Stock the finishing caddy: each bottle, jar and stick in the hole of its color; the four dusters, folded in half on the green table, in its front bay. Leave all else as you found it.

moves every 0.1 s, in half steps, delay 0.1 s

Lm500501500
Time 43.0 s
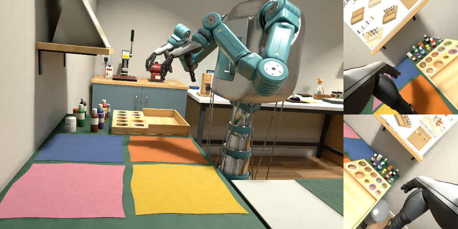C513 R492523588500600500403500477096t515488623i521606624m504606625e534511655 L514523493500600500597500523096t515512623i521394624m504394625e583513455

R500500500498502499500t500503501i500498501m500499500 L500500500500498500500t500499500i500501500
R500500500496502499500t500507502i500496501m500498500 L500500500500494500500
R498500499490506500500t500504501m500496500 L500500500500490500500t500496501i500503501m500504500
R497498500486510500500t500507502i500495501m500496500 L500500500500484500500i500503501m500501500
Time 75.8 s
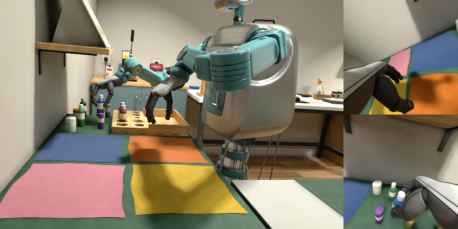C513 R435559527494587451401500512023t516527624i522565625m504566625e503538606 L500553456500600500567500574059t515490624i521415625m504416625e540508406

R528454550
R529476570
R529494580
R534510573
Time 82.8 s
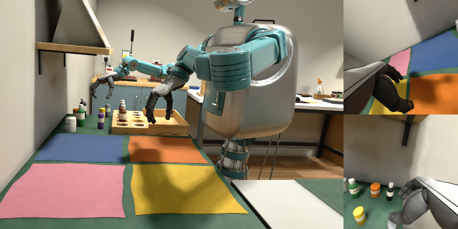C513 R424560565495587451401501512049t515515625i521579625m504579625e511528629 L500553456500600500567500574059t515490624i521415625m504416625e540508406

R427536492
R443534477
R458530463
R474526454
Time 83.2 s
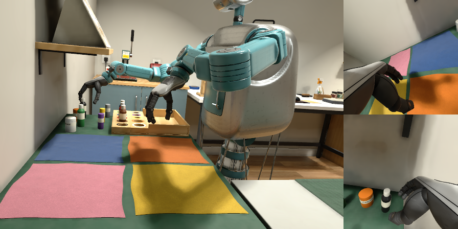C513 R410567561495587450401501512049t515515625i521579625m504579625e503530617 L500553456500600500567500574059t515490624i521415625m504416625e540508406

R486518458
R493512468
R497508480
hold
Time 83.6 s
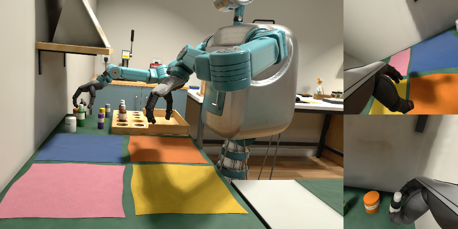C513 R407571554494587451401501513049t515515625i521579625m504579625e499531608 L500553456500600500567500574059t515490624i521415625m504416625e540508406

R500500497
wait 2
Rt500504500i500498500m500497500
Rt500506500i500495500m500495500
Rm500495500
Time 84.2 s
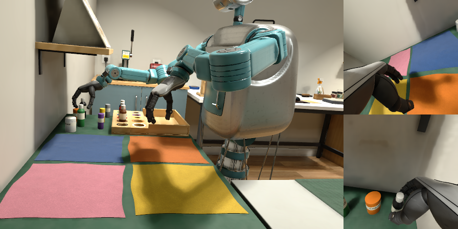C513 R406571553494587451401500513046t515516625i521578625m504577625e499532607 L500553456500600500567500574059t515490624i521415625m504416625e540508406

Rt500505499i500496500m500495500
Rt500505499i500496500m500495500
Rt500504500i500496500m500495500
Rt500503500i500496500m500495500
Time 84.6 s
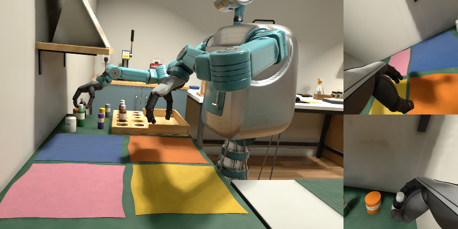C513 R406571553494587451401500513034t515523624i521572625m504571625e499532607 L500553456500600500567500574059t515490624i521415625m504416625e540508406

Rt500503500i500496500m500495500
Rt500504500i500496500m500495500
Ri500496500m500495500
Rt499499500i500496500m500500499
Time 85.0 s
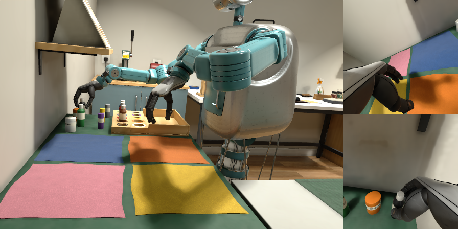C513 R406571553494587451401500513026t516525624i521567625m504566626e499532607 L500553456500600500567500574059t515490624i521415625m504416625e540508406

Ri500496500m500501499
Rt500504499i501500500m500498499
Rt501511498i500498499m500496499
Rt501513498i500496499m500495500
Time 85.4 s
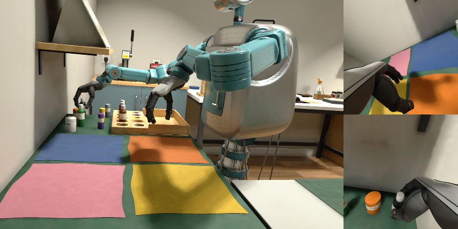C513 R406571553494587451401500513026t515525624i521566625m504565625e499532607 L500553456500600500567500574059t515490624i521415625m504416625e540508406

Rt501510498m500495499
Ri500495499
Ri500494498
Rt500510498
hold
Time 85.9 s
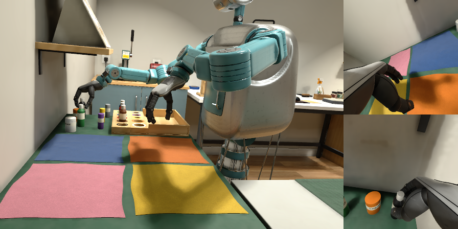C513 R406571553494587451401500513024t516527624i521565625m504565626e499532607 L500553456500600500567500574059t515490624i521415625m504416625e540508406

hold
R506494499t500511497m501495498
R516486499
R532480496t501512497e514500529
